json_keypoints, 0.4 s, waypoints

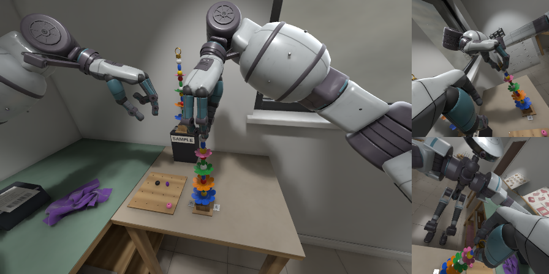R 569 75 1114, -5 3 -100, -94 35 6, 7, tips 22 43 153, 34 71 155, 9 71 154. L 635 268 1122, 10 -27 -96, -33 90 -29, 13, tips 21 -34 153, 23 -82 155, 8 -54 93. Base. Head 10 30. Camera 263 16 1269, 85 15 -50, 17 -99 0
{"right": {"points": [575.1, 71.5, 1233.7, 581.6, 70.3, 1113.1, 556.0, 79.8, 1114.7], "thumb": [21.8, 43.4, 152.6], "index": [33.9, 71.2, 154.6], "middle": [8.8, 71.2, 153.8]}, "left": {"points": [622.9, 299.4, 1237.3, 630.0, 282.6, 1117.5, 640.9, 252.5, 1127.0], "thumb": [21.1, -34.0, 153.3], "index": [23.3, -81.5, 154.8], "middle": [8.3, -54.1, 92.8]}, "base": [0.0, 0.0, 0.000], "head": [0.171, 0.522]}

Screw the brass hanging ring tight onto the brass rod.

{"right": {"points": [573.8, 71.7, 1234.3, 576.9, 69.6, 1114.0, 559.9, 80.1, 1115.0], "thumb": [23.6, 64.2, 145.1], "index": [32.0, 60.2, 150.6], "middle": [8.1, 62.4, 150.2]}, "left": {"points": [623.2, 299.6, 1236.8, 630.2, 282.8, 1117.0, 641.1, 252.6, 1126.6], "thumb": [21.2, -33.5, 153.3], "index": [23.2, -81.3, 154.8], "middle": [8.3, -54.2, 93.0]}, "base": [0.1, -0.2, 0.000]}
